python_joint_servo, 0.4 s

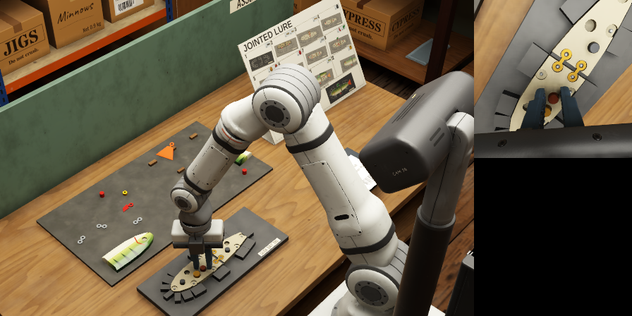R joints -16 27 125 -2 32 68, 449 106 45, -7 -4 -100, -77 -64 8, 19. Torso joints 471. Base. Camera -351 843 1312, 52 -55 -66, -73 -69 0
arm.servo_j([-0.277, 0.476, 2.189, -0.035, 0.555, 1.183])
arm.gripper.move(0.019)
torso.move(0.471)
base.move(0.000, 0.000, 0.000)

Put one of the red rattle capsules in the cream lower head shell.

arm.servo_j([-0.250, 0.483, 2.040, -0.034, 0.686, 1.078])
arm.gripper.move(0.028)
